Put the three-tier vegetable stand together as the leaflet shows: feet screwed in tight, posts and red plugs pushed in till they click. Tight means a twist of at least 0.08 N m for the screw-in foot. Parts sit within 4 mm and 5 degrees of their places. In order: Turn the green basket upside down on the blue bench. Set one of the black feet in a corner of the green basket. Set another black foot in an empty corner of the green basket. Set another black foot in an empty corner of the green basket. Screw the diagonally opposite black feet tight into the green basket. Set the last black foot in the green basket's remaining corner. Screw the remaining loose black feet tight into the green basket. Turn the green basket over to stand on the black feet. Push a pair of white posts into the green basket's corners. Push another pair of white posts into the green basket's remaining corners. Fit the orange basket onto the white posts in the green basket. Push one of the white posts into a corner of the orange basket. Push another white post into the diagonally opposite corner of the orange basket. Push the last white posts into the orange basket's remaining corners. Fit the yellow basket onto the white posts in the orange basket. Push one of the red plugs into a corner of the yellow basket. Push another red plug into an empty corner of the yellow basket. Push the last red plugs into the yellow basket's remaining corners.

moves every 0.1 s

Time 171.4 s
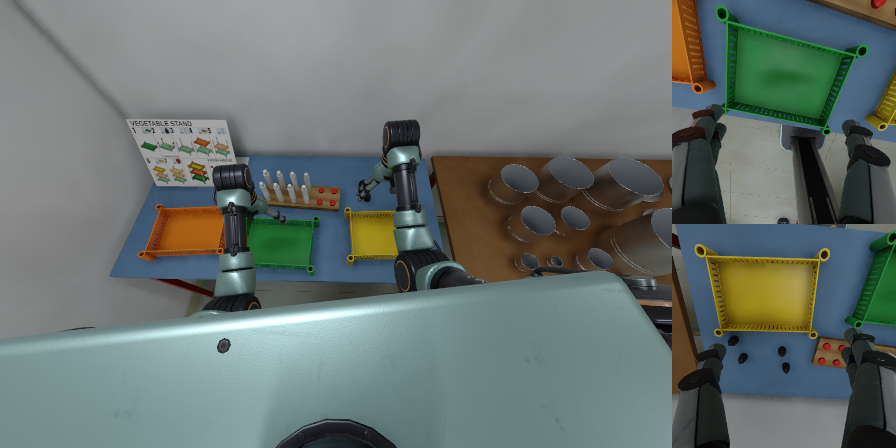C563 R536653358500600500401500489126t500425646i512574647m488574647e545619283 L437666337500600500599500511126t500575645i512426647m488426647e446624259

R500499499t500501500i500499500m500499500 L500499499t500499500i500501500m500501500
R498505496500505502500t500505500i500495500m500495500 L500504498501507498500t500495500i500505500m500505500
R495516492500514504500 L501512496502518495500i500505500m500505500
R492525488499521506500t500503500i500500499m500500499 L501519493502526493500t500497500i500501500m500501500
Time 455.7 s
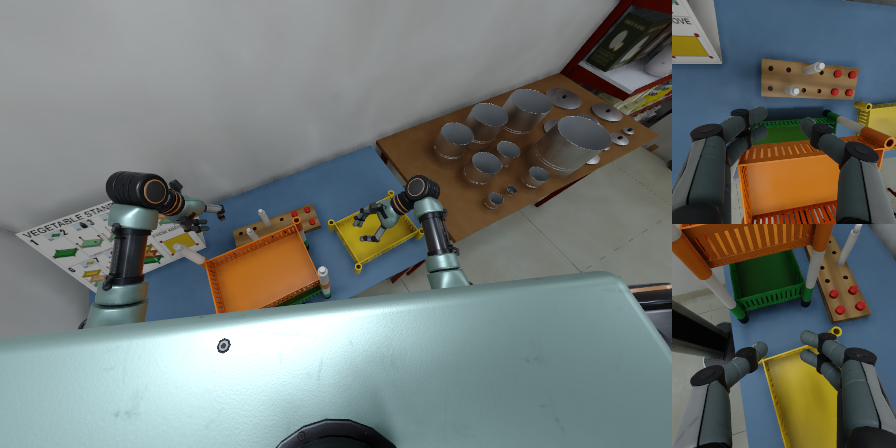C563 R521669334440579486477500597036t500473646i512526647m488526646e564627263 L407650331508597521590484541036t500527645i512474646m488474646e400618243

R530505540504504478500 L509544526494479498500
R531501539504504478500 L511543523491479500500
R532497537504505478500 L515541518490481502500
R533492537504505478500 L519540512489483503500
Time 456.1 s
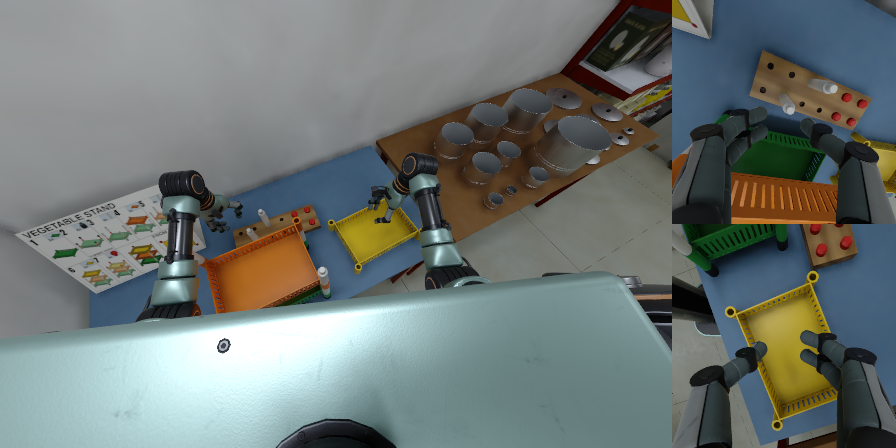C563 R535670351468595493484502599036t500473646i512526647m488526646e561623276 L411669341504599511573490567036t500527645i512474646m488474646e419623256

R532488534504505479500 L518530505491488503500
R530485530504504481500 L514519501494493503500
R524486523503503485500 L507509499
R516489515502503489500 L502503498
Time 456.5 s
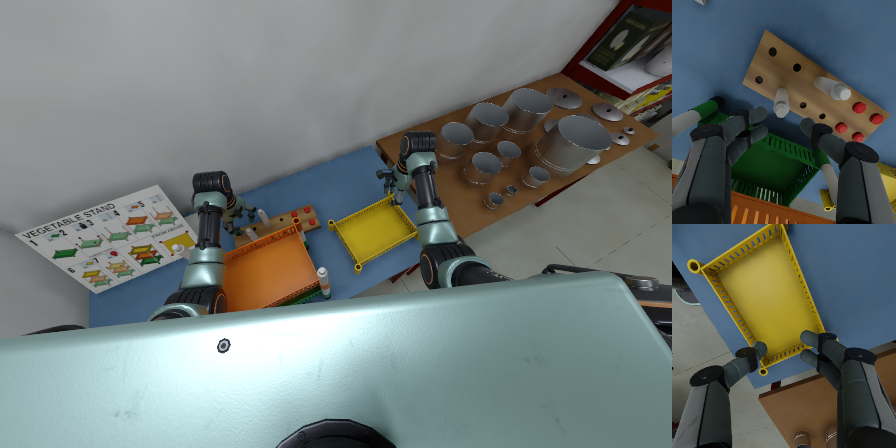C563 R547666364493600499490501599036t500473646i512526647m488526646e559618287 L417679342500600500565500576036t500527645i512474646m488474646e428622263

R508494507 L500500498500500500500
R502498501501500498500
hold
R500499499500500500500 L501499499
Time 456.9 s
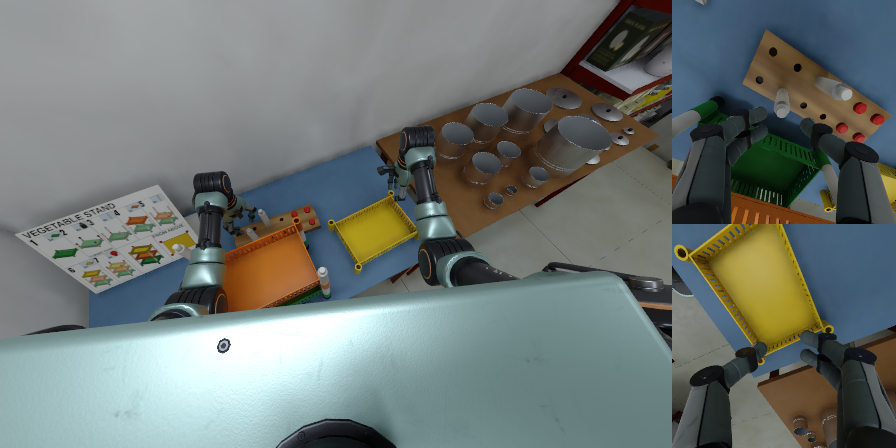C563 R551664367500600500492500600036t500473646i512526647m488526646e558617289 L417679343500600500565500576036t500527645i512474646m488474646e428622263

hold
R500499499 L500500499
L500507498
L501515497
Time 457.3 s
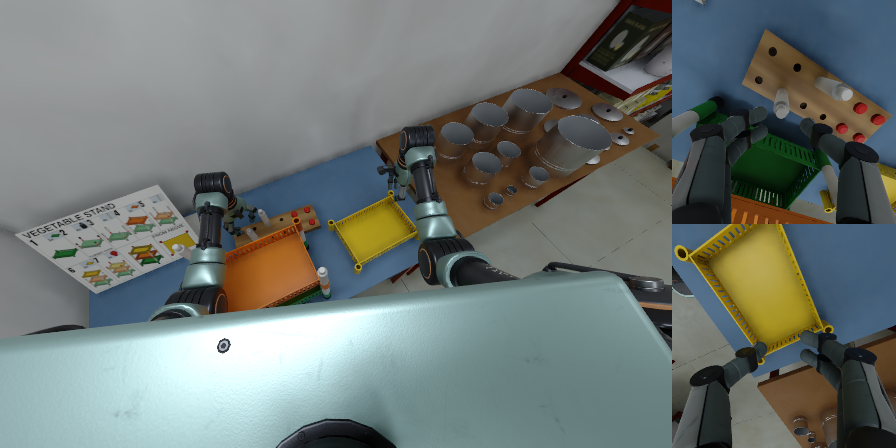C563 R551664368500600500492500600036t500473646i512526647m488526646e558617289 L417680342500600500565500576036t500527645i512474646m488474646e428622263

L501523498
L500527499t500497500i500504500m500504500
L500525499t500489500i500512500m500512500
L500520499
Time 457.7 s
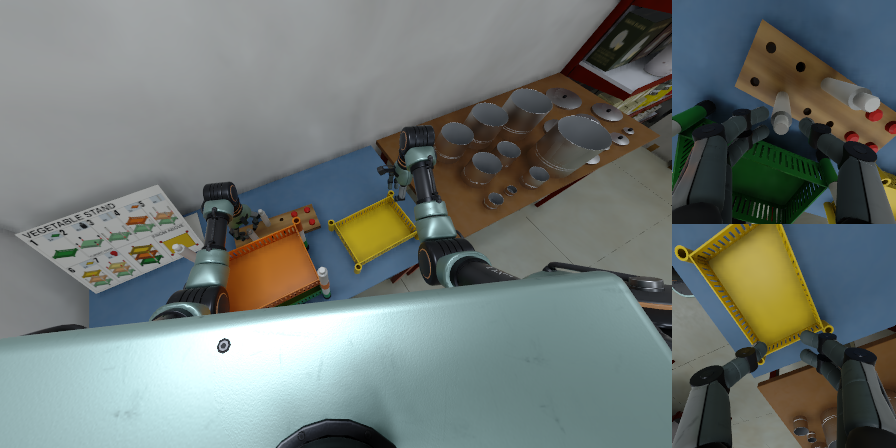C563 R551664368500600500492500600036t500473646i512526647m488526646e558617289 L417691342500600500565500576029t500523645i512478647m488478647e429622264

L500511499t500495500i500504500m500504500
L500503499t500493498i500506498m500506498
Lt500482492i500514494m500514494
Lt500472485i500523490m500522490
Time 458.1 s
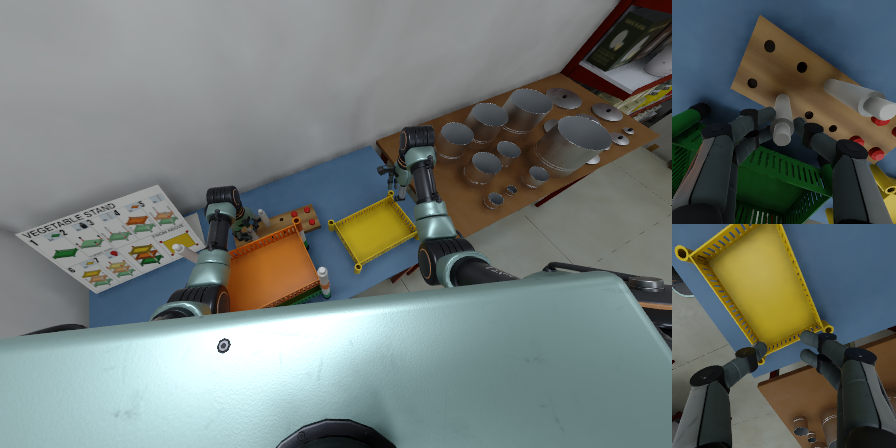C563 R551664368500600500492500600036t500473646i512526647m488526646e558617289 L417695342500600500565500576016t500517645i512484646m488484646e429622264

Lt500472484i500523490m500522490
Lt500472484i500524489m500523490
Lm500522490
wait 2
L499499499
hold
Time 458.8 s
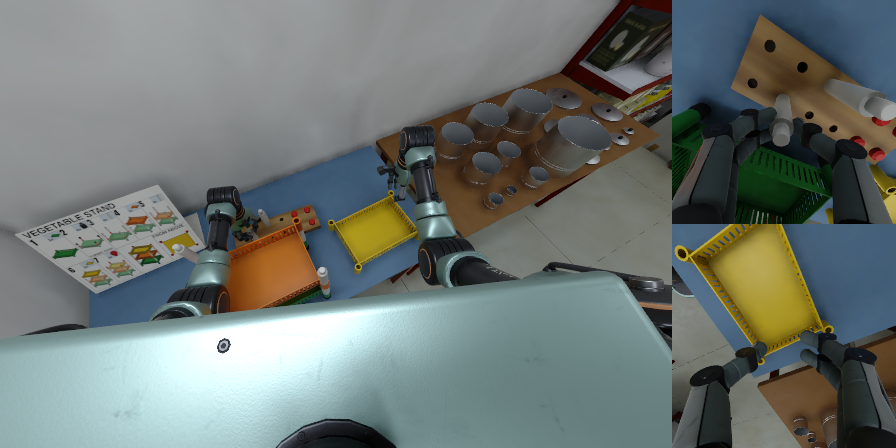C563 R551664368500600500492500600036t500473646i512526647m488526646e558617289 L417695342500600500565500576013t500515644i512484646m488485645e429622264

hold
hold
L500490499
L500480499
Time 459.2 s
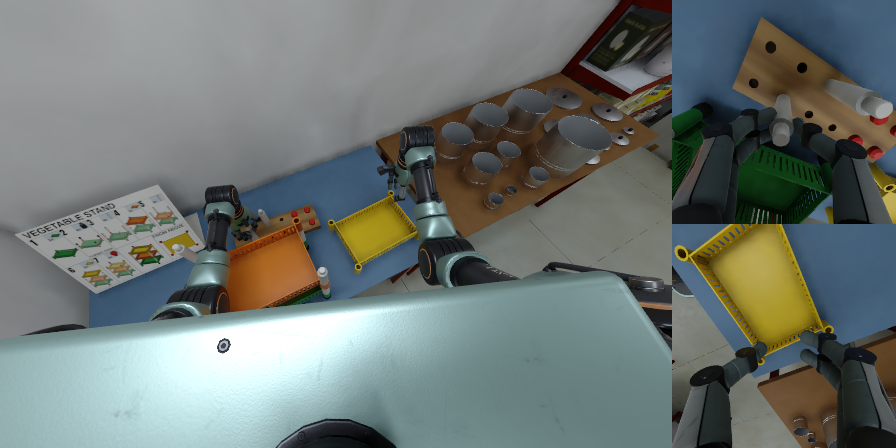C563 R551664368500600500492500600036t500473646i512526647m488526646e558617289 L417692342500600500565500576013t500515644i512484646m488485645e429622264

L500472500
L500468503
L499464511
L498462518
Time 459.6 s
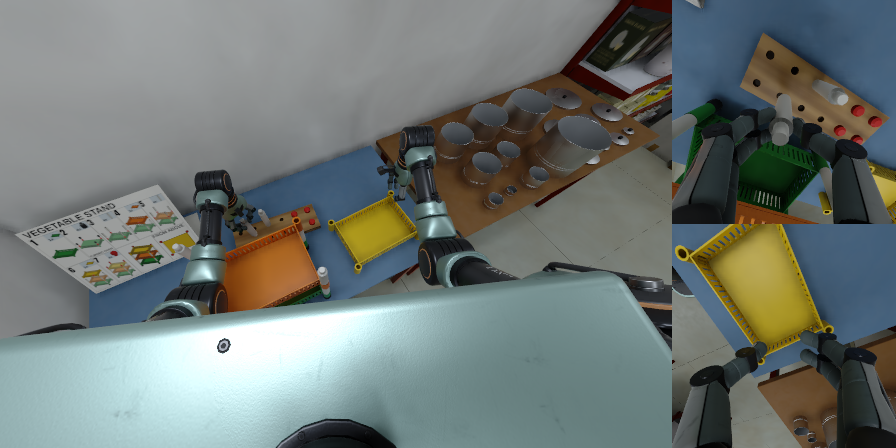C563 R551664368500600500492500600036t500473646i512526647m488526646e558617289 L417678346500600501565500576013t500515644i512484646m488486645e428622265

L498463521
L498465521
L499473515
L499481510
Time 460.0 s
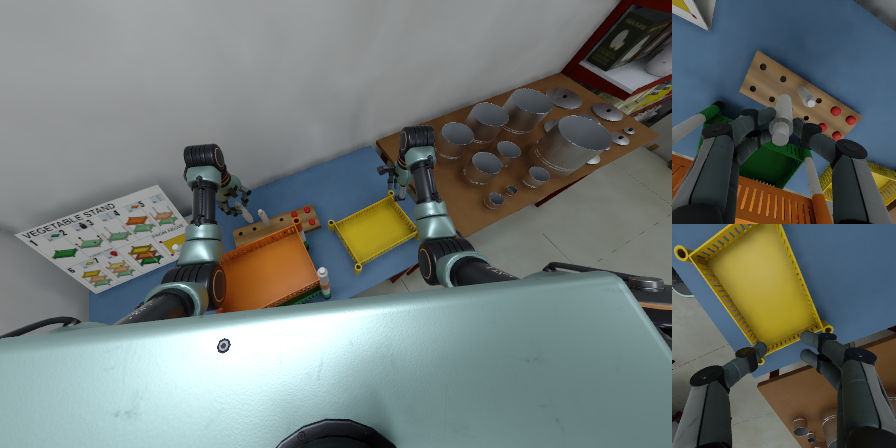C563 R551664367500600500492500600036t500473646i512526647m488526646e558617288 L416665353500600500565500576013t500515644i512484646m488486645e427617274

L500489504
L500496500
hold
hold
B500500502
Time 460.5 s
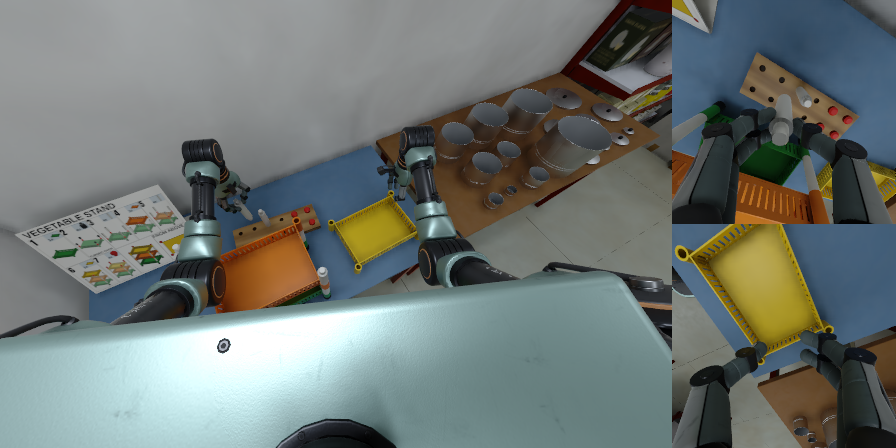C563 R551664367500600500492500600036t500473646i512526647m488526646e558617289 L416663355500600500565500576013t500515644i512484646m488486645e427616276

B500499509
B501498519
B501497529
B502497538
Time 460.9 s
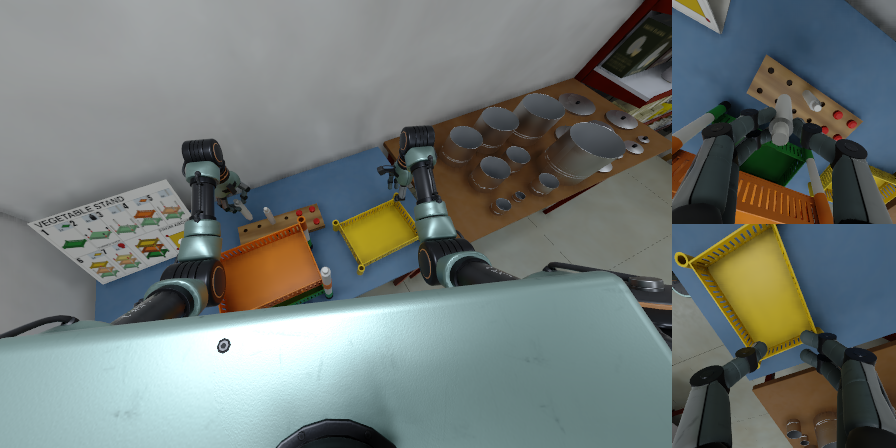C563 R551664367500600500492500600036t500473646i512526647m488526646e558617289 L416663355500600500565500576013t500515644i512484646m488486645e427616276

B502496548
B502495555
B502494563
B503493569
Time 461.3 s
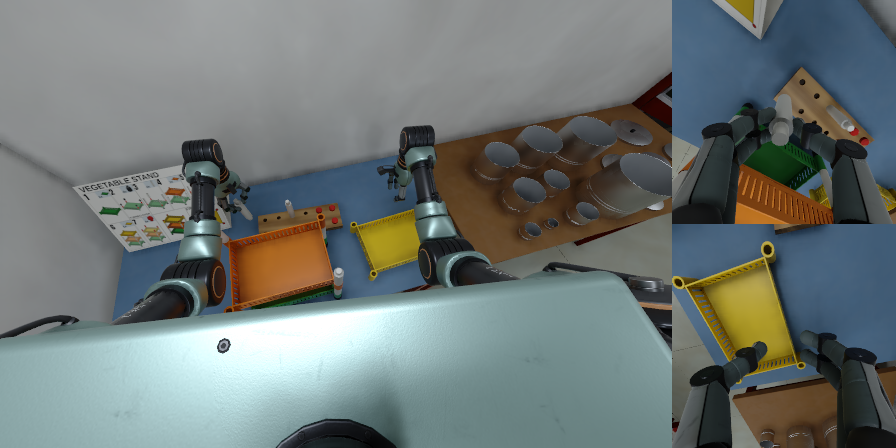C563 R551664367500600500492500600036t500473646i512526647m488526646e558617289 L416663354500600500565500576013t500515644i512484646m488486645e427616276

Lt500473486i500525489m500521491 B503493572
B504493576
B504493580
B504493580
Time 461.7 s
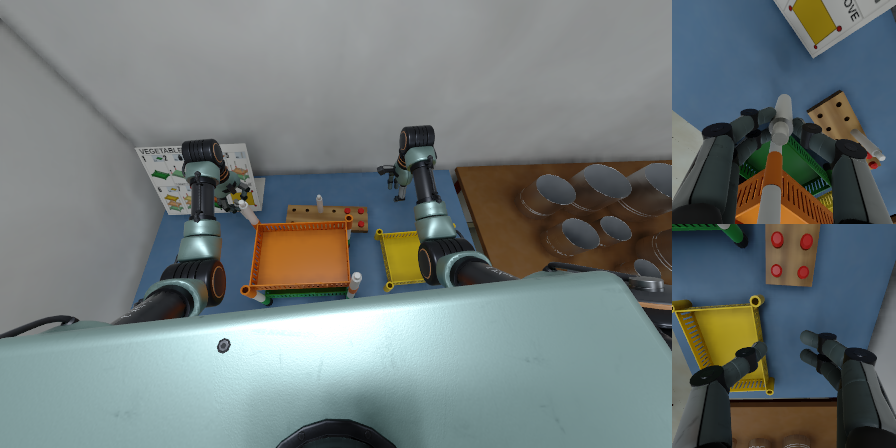C563 R551664367500600500492500600036t500473646i512526647m488526646e558617289 L416663355500600500565500576013t500515644i512484646m488486646e427616276

B503493581
B503493577
B503493576
B503493572
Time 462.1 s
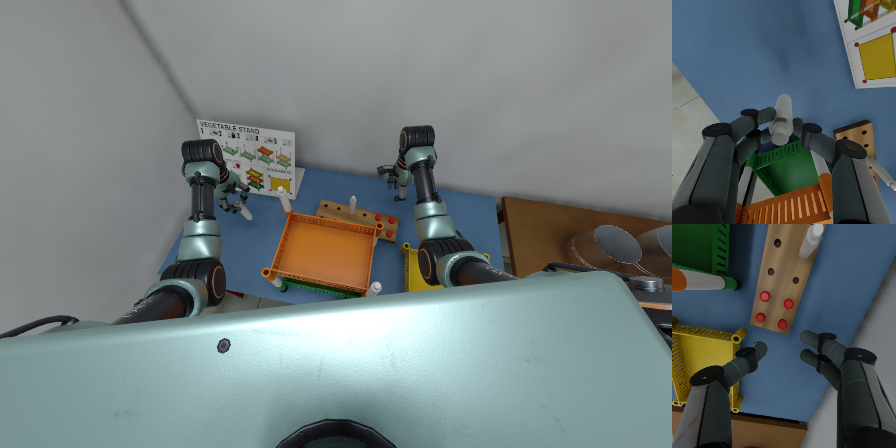C563 R551664367500600500492500600036t500473646i512526647m488526646e558617289 L416663354500600500565500576013t500515644i512484646m488486646e427616276

B503494566
B503494559
B502495551
B501496543
